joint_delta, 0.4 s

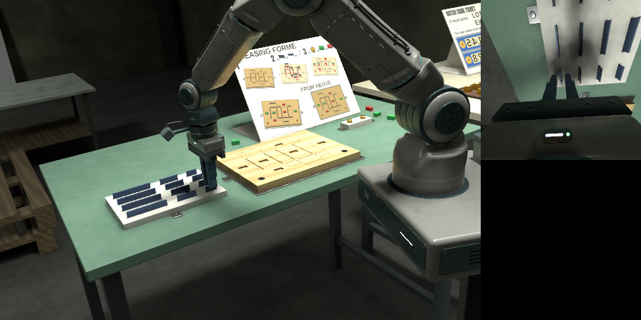R joints -6 39 -37 106 32 46 -69, 521 -185 41, 0 1 -100, 36 -93 0, 16. Torso joints 518. Base. Camera 554 857 517, -10 -92 -38, -98 15 -10

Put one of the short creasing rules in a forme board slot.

R493505491501511501492500 B500500500
